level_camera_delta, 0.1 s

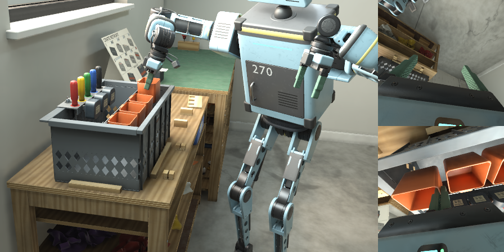R -144 441 1579, -29 96 5, -15 0 -99, 2. L 401 338 1270, -20 98 -5, 22 0 -98, 110. Base. Camera 703, 2 36 93, 100 -5 0

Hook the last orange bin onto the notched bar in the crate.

R500503502500500500498 L500500500 B500500500
